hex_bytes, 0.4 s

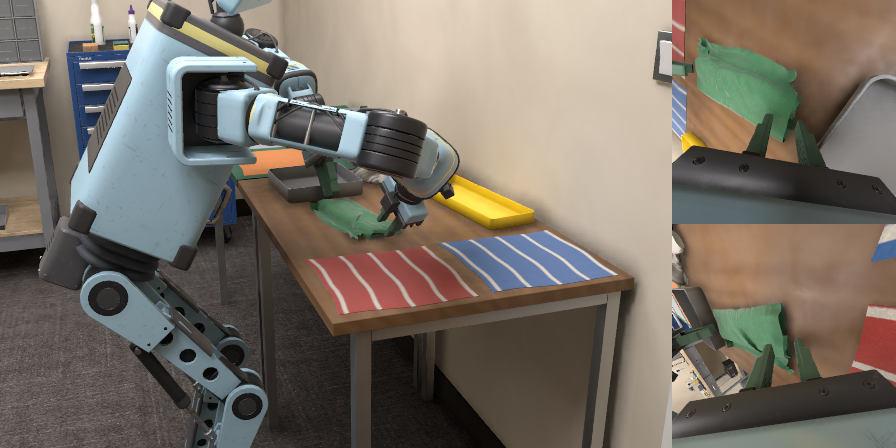R 102 567 1577, -33 76 56, 38 65 -66, 29. L -20 560 1813, 26 87 -42, -43 49 76, 32. Base. Camera 1381, 0 34 94, 100 1 0

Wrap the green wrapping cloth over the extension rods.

7F7807837800800800BD080F7E88267178057FCACB800800800
